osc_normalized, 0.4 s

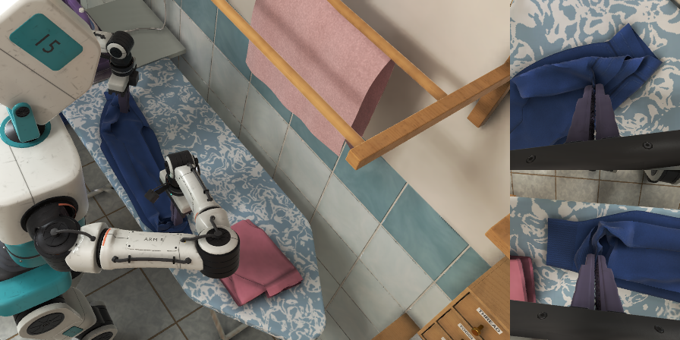R 368 -131 28, 0 1 -100, -2 100 1, 3. L 406 309 24, 0 0 -100, 65 76 0, 4. Base. Camera -20 -817 1361, 40 44 -80, 84 -52 14

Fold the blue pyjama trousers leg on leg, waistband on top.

[-0.003, -0.004, 0.010, 0.001, 0.002, 0.013, 0.95, -0.001, 0.004, 0.006, -0.001, -0.006, -0.001, 0.96, 0.000, 0.000, 0.000]
